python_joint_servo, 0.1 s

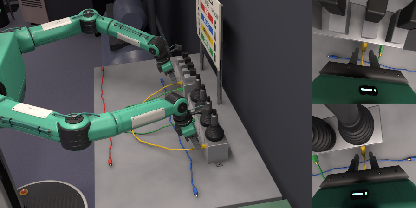R joints 87 35 -94 59 -98 66 -154, 830 -332 69, 34 1 -94, 0 -100 -1, 31. L joints 95 19 -109 59 89 -62 43, 829 163 69, 34 1 -94, 1 -100 -1, 32. Torso joints 605. Base. Camera 599 -1456 1035, 7 83 -56, 99 -13 -8
right.servo_j([1.521, 0.612, -1.637, 1.028, -1.703, 1.149, -2.686])
right.gripper.move(0.031)
left.servo_j([1.650, 0.339, -1.910, 1.030, 1.552, -1.078, 0.744])
left.gripper.move(0.032)
torso.move(0.605)
base.move(0.000, 0.000, 0.000)

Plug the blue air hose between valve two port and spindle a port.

right.servo_j([1.572, 0.670, -1.658, 1.133, -1.714, 1.193, -2.566])
left.servo_j([1.705, 0.380, -1.916, 1.132, 1.536, -1.128, 0.871])
torso.move(0.608)
